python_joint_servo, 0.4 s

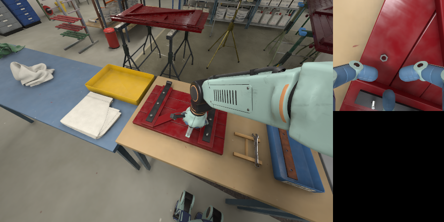R joints -38 11 113 -8 47 40, 328 264 75, 2 2 -100, 100 5 2, 32, tips 0 -24 133, 21 12 133, -21 12 133. Torso joints 224. Base. Camera 40 244 582, 52 27 -81, 46 -89 0
arm.servo_j([-0.667, 0.197, 1.967, -0.140, 0.816, 0.707])
arm.gripper.move(0.032)
arm.move_thumb(0.000, -0.024, 0.133)
arm.move_index(0.021, 0.012, 0.133)
arm.move_middle(-0.021, 0.012, 0.133)
torso.move(0.224)
base.move(0.000, 0.000, 0.000)

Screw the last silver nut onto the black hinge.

arm.servo_j([-0.689, 0.253, 1.974, -0.145, 0.797, 0.537])
arm.move_thumb(0.000, -0.025, 0.133)
arm.move_middle(-0.022, 0.013, 0.133)
